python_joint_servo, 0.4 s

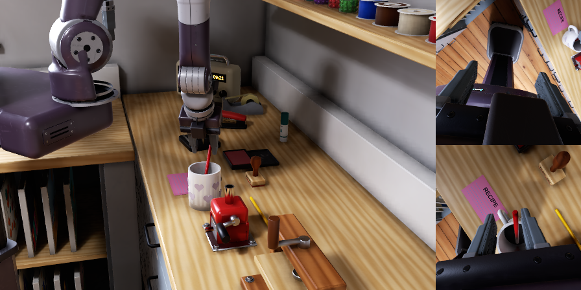R joints 34 15 57 108 125 25 0, 349 -289 136, 40 15 -90, 36 -93 1, 39. L joints -41 1 5 119 0 55 41, 287 -5 398, 0 0 -100, 0 -100 0, 94. Torso joints 874. Camera -677 -944 645, 79 48 -38, 52 -86 0
right.servo_j([0.592, 0.256, 0.987, 1.892, 2.182, 0.444, -0.003])
right.gripper.move(0.039)
left.servo_j([-0.707, 0.021, 0.092, 2.071, -0.001, 0.959, 0.708])
left.gripper.move(0.094)
torso.move(0.874)

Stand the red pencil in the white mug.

right.servo_j([0.646, 0.152, 0.784, 2.123, 1.977, 0.408, 0.163])
right.gripper.move(0.048)
